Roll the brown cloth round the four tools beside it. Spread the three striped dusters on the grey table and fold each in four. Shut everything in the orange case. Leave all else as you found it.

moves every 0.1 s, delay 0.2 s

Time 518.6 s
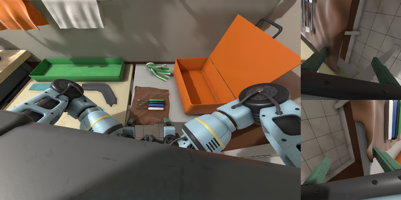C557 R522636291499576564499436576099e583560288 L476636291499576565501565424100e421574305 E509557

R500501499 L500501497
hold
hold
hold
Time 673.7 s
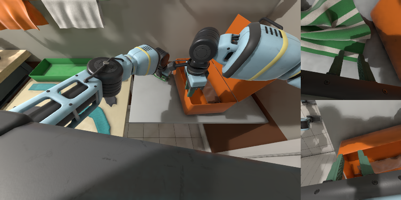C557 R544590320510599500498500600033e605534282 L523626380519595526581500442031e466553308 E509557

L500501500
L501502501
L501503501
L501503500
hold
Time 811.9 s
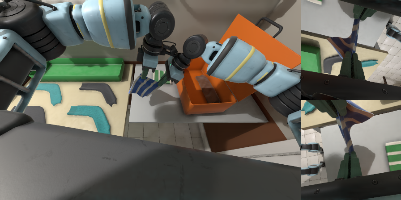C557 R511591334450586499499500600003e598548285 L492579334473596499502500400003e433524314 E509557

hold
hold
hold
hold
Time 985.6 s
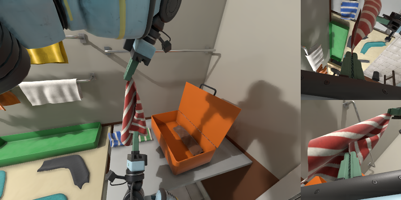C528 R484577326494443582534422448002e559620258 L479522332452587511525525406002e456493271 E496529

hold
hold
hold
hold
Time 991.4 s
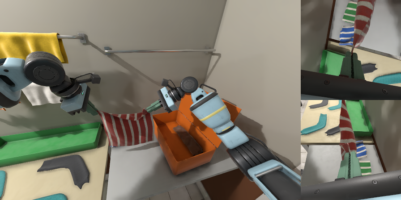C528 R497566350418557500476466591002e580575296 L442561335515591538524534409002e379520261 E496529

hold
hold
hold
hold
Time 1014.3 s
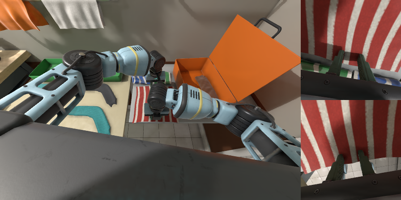C557 R507628304499600500600501502034e581576282 L507629359500600500400500498032e450550313 E509557

L500503500
hold
R501503500500500500496 L500503500500500500494
hold
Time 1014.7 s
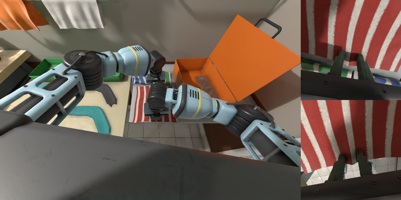C557 R507628304500600499600500502028e580576282 L507629359500600500400500498029e450550313 E509557

R501502500
hold
R501503500500500499494 L500503500500500500495
hold
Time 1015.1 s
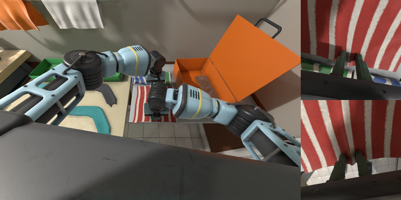C557 R507628304499600499600501502024e581576282 L507629358500600501400500498023e450550313 E509557

hold
hold
R501503501500500500495 L500503500499500499495
hold
L499503500500500500500
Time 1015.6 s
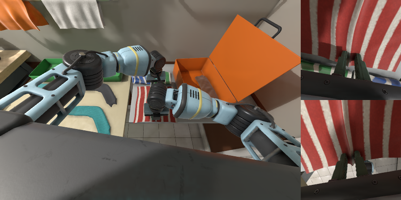C557 R507628304499600500600501502014e581576282 L507629358500600501400500498014e450550313 E509557

hold
R501503500500500499496 L500503500500500500496
hold
hold
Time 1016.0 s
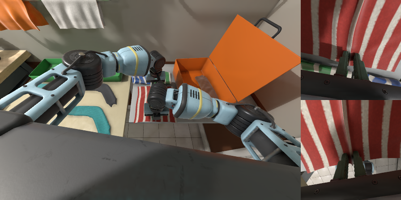C557 R507628304499600500600501502009e581576282 L507629358500600501400500498010e450550313 E509557

hold
R501502500500500500497 L500503500500500500497
hold
R500503500500500500504
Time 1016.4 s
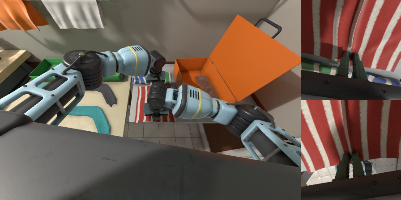C557 R507628304500600500600500502003e581576282 L507629358500600501400500498005e450550313 E509557

hold
R500503500499500500495 L499503500499500500495
hold
R500503500500500499500
hold
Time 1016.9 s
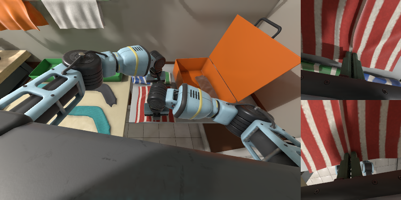C557 R507628304499600499600501502004e581576282 L507629358501600500400501498002e450550313 E509557

L499504501
hold
L499503500
hold
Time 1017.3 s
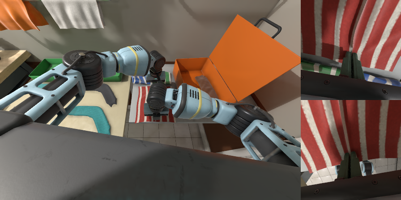C557 R507628304500600500600500502003e580576282 L507629359501600500400501498002e450550313 E509557

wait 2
R501500500 L500501500
R501497500 L500498500501500500500
R501492500 L500492500
R501487500 L500487500501500501500
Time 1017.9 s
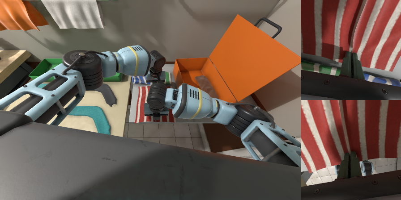C557 R507627304500600500600500502003e580576282 L507628358500600500400500498002e449550313 E509557

R502484499 L502484499502500501500
R504483499 L504483499
R506481500 L505480500502500500500
R507480500 L507480499502500500500
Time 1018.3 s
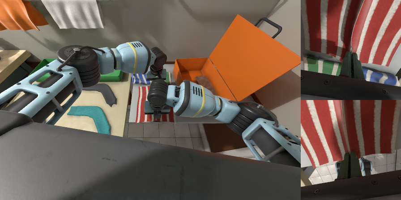C557 R508621304500600500600500502003e582574283 L508622358500600503400500498002e448546314 E509557

R509479500e511483505 L509478499502500500500
R511478500e513476507 L510478499502500500500
R511478500e513478505 L510476499502500500500
R511478500e512478504 L510477499502500500500
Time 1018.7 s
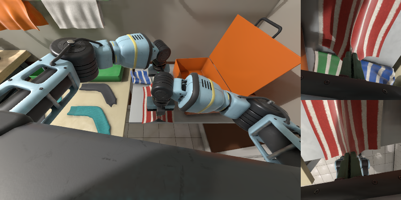C557 R512612303500600500600500502003e586567285 L512612358500600506400500498002e449540314 E509557

R511479500500500500500e513476503 L511478500503500500500
R512480500e513480501 L512480500503500500500
R514482500e512486499 L513481500503500499500
R515485501500500499500e513484499 L514484499502500499500
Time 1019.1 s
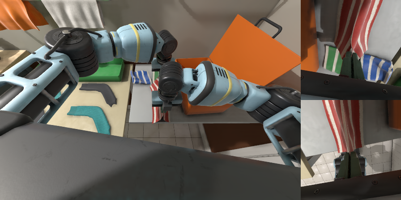C557 R517603303500600500600500502003e591557286 L516602358500599510400500498002e451535314 E509557

R516486501500500498500e513478499 L515485500502500499500
R516487500500500498500e512481498 L515486501502500498500
R515491500500500498500 L515489500502500497500
R515495501500500497500 L515494500502500497500
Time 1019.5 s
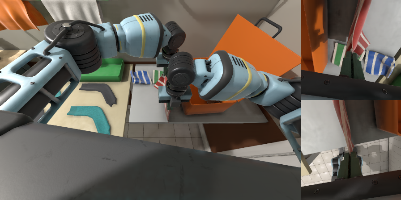C557 R524596304502600500600498502003e597550285 L523596358502599513400502498002e456532313 E509557

R514499501500500496500e506492498 L514499501501500496500
R513503500500500495500e505490499 L513503500500500496500
R509504500500500496500e503491500 L509504500500500496500
R506502500500500497500e502492500 L506503500
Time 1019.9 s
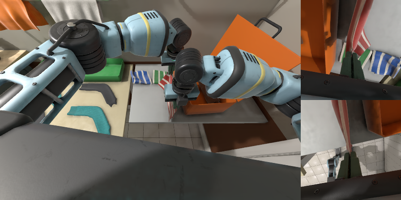C557 R530596304508600500600492502003e600546284 L529595358507599515400507498002e459532312 E509557

R503501500e501495500
L501501500500500499500
hold
hold
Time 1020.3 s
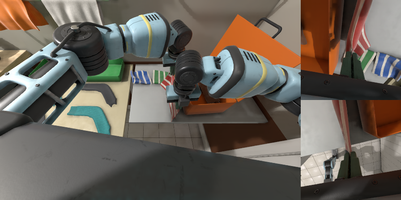C557 R532596304510599500599490502003e600544284 L530596358509598515400510498002e459533312 E509557

hold
hold
hold
hold
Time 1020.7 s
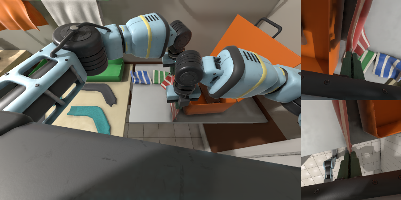C557 R532596304510599500599490502003e600544284 L530596358509598515401510498002e459533312 E509557

hold
hold
hold
hold
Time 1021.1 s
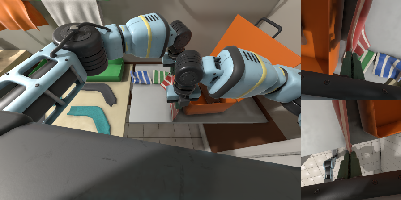C557 R532596304510599500599490502003e600544284 L530596358509598515401510498002e459533312 E509557

hold
R502501500 L502500500500500499500
R504501500500500499500 L505501500500500498500
R507502501500500497500 L509502500500501496500
R509503501500500496500 L511503501501501494500
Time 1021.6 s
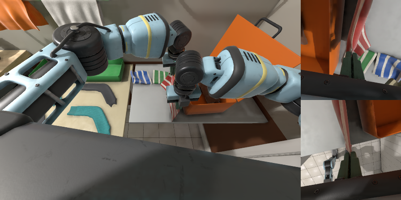C557 R533597304510599500599490502003e601544284 L531596358511598515401511497002e459534312 E509557

R508505500500500495500 L510505501501500493500e496502501
R505507500500500494500 L506507501500500492500
R500509500500500493500e490497506 L501509501500500491500
R496509500501500493500e486493508 L496509501500500491500
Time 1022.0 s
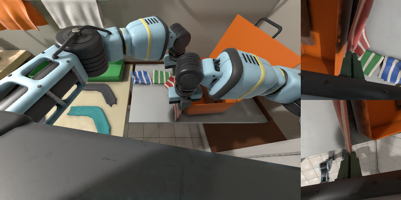C557 R536599304518598500598482502003e600544285 L535598358520597516402521498002e457535312 E509557

R493508500501500494500e484493508 L493508500500500492500
R491507500500500495500e484493508 L491507500500500493500
R490506500500500496500e483493508 L489506500500500495500
R489505499500500497500e483494507 L488506500500500495500
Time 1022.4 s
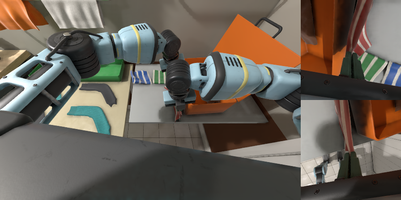C557 R533602304526596501596474502003e593542288 L533601358531594516405532498002e448539314 E509557

R488504499500500497500e481493507 L487504500500500495500
R487505499500500497500e482494506 L486505500500500496500
R487504500500500497500e481498506 L486505500500500496500
R486504500500500497500e482501505 L485504500500500496500
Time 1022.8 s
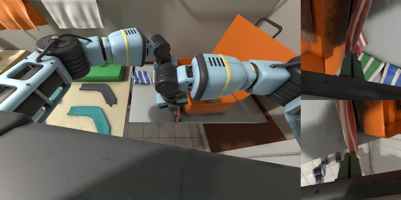C557 R528605304531595501595469502003e586539291 L527604358538591516408538498002e439541315 E509557

R485505499500500497500 L485505500500500496500
R485503500500500497500 L485503500500500495500
R486503499500500497500e480499504 L485504500500500496500
R487503499500500497500e480494504 L486503500500500497500
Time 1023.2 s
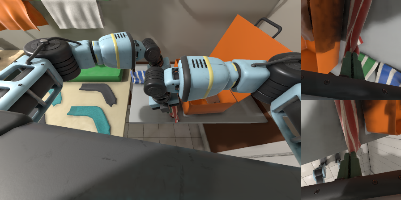C557 R522607304535594501594465502003e577540293 L521605358543589516410544498002e430543314 E509557

R490502500e483492503 L491502500500500497500
R494501500500500499500e491493501 L494502500
Re496496500
R500501500 L499501500
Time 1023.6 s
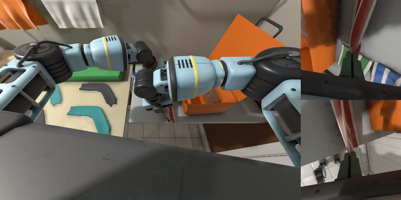C557 R518607303538592501592462502003e570537294 L516606358547587516412548498002e424544314 E509557

hold
R500500500
hold
hold
R499501500500500499500 L499501500500500499500
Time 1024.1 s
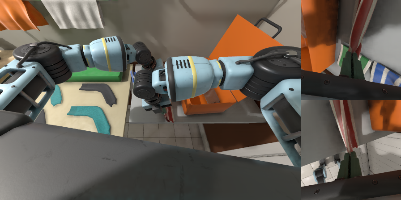C557 R518608304538592501592462502003e570537294 L516607358547587516412548498002e424545314 E509557

R497502500 L497502500500500498500
R493505500500500499500 L493505500500500497500
R490508500500500498500 L490508500500500496500
R488510500500500498500 L487509501500500495500
R487510499500499498500 L486510501500500495500
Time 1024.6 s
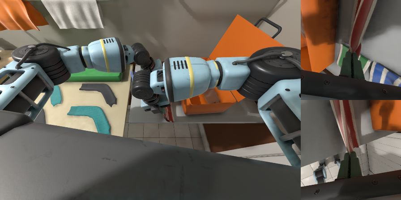C557 R516609304540592501592460502003e566539295 L514608358549585516414550498002e420547313 E509557

R487510499500499498500 L486511501500500494500
R487510499500500497500 L486511500500500494500
R488511499 L487511500500500494500
R489510500500500498500 L489511501501500493500
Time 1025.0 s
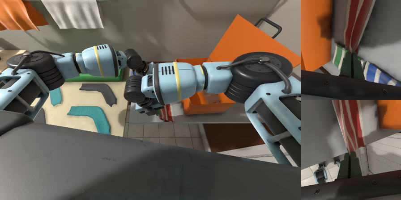C557 R510614304543590501590457502003e558542295 L508613358556581516418557498002e412552310 E509557

R489510500 L489511501501500493500
R489510499500500499500 L489511500500500493500
R490510499500500498500 L490511500500500493500
R490510499 L490512500500500493500
